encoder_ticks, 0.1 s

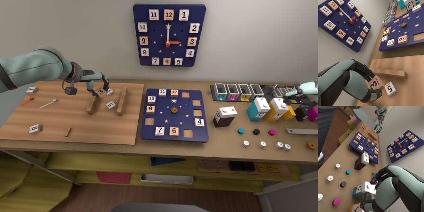R joints 74 98 -81 92 158 -66 -56, 467 -412 153, 0 0 -100, 41 91 0, 13, tips 14 22 91, 15 57 91, 5 37 62. L joints 67 77 -63 106 97 -52 21, 534 247 121, 0 0 -100, -78 62 0, 27, tips 12 -19 104, 18 -58 105, 3 -59 105. Torso joints 225. Base. Head 3 44. Camera 150 4 541, 61 4 -79, 5 -100 -1
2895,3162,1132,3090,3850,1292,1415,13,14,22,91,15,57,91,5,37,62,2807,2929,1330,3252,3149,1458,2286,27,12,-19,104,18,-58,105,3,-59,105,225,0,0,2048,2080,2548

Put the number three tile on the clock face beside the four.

2895,3163,1132,3090,3851,1292,1414,13,15,21,91,15,57,92,5,37,62,2837,2858,1323,3258,3143,1426,2287,12,13,-34,101,17,-49,103,4,-55,104,225,0,0,2048,2081,2547
